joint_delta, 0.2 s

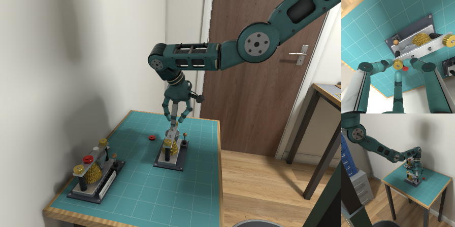R joints 9 36 48 -26 -111 -43, 516 -114 109, 7 -1 -100, 85 52 5, 28, tips 0 -23 152, 19 11 152, -19 11 152. Torso joints 824. Base. Camera 419 497 461, 16 -87 -47, -98 -20 3

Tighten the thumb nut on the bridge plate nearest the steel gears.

R475433619396584258499t500500500i500500500m500500500 B500500500
